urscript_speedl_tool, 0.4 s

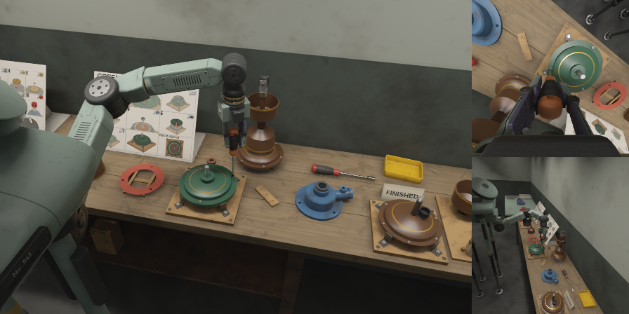R -2 709 909, 0 100 0, -94 0 -35, 30. Base. Camera 934, 0 65 76, 100 -1 0

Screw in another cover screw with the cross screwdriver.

speedl(in_tool([0.000, 0.004, 0.000, 0.00, 0.00, 2.09]), a=5)
rq_move(209)
set_base([0.000, 0.000, 0.000])
